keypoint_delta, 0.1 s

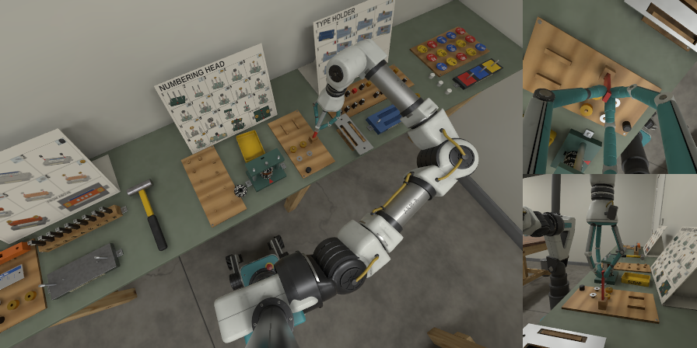R 223 746 481, 0 100 0, 48 0 -88, 1, tips 0 -11 199, 4 3 199, -4 3 199. Camera 868, 0 93 36, 100 0 0

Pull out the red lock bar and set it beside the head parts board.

R500500500498500504502500496t500498500i502502500m498502500
